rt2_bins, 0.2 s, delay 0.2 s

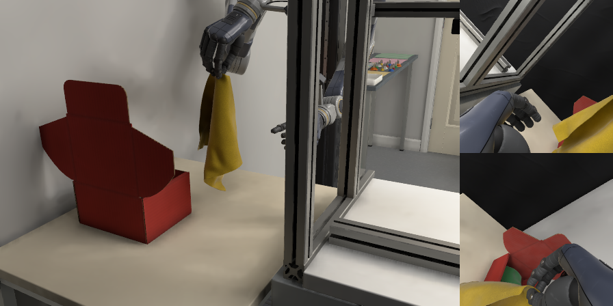R 545 -7 362, 5 -27 -96, 98 -16 9, 0, tips 16 42 122, 21 56 125, 5 56 125, -13 52 122, -28 54 109. L 402 83 185, 73 -66 -18, -67 -74 0, 50, tips 15 -14 124, 21 -79 125, 4 -79 126, -13 -80 122, -27 -81 110. Base. Camera 1452 559 549, -81 -49 -34, -51 86 -3

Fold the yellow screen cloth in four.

0 128 128 128 128 128 128 255 128 128 128 128 128 128 128 128 128 128 128 128 128 128 128 128 128 128 128 128 128 122 128 128 128 128 128 128 128 128 128 128 128 128 128 128 128 128 128 128
